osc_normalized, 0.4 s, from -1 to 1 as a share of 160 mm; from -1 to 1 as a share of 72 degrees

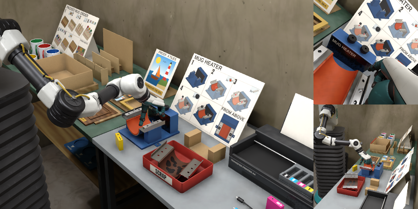R 410 -513 112, -1 0 -100, 95 -32 -1, 72, tips 15 -13 123, 15 106 124, 6 43 74, -10 40 66, -21 39 59. Base. Camera -769 -1297 952, 74 48 -48, 54 -84 0

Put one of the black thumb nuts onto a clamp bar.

[0.000, 0.001, 0.075, 0.000, 0.000, 0.000, -0.50, 0.000, 0.000, 0.000, 0.000, 0.000, 0.000, 0.000, 0.000, 0.000, 0.000, 0.000, 0.000, 0.000, 0.000, 0.000, 0.000, 0.000, 0.000]
